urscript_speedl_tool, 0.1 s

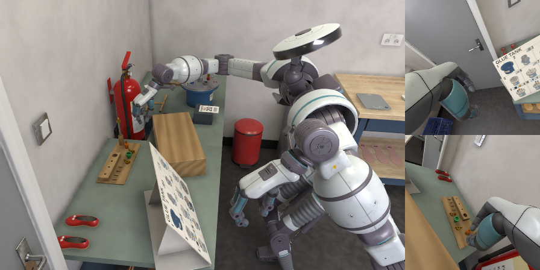R -275 844 1374, -8 99 -8, -79 -11 -60, 4, tips 21 41 153, 24 76 155, 9 54 93. L 147 623 569, 0 100 0, 95 0 32, 40, tips 21 -27 153, 30 -88 155, 6 -88 154. Base. Camera 1006, 2 56 83, 100 -3 0

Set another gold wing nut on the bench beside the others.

speedl(in_tool([0.013, 0.171, 0.126, -0.05, 0.09, -0.58]), a=5) # right
rq_move(247) # right
set_thumb([0.000, 0.000, 0.000]) # right
set_index([0.000, 0.000, 0.000]) # right
set_middle([0.000, 0.000, 0.000]) # right
speedl(in_tool([0.000, 0.000, 0.000, 0.00, 0.00, 0.00]), a=5) # left
rq_move(168) # left
set_thumb([0.000, 0.000, 0.000]) # left
set_index([0.000, 0.000, 0.000]) # left
set_middle([0.000, 0.000, 0.000]) # left
set_base([0.000, 0.000, 0.00])
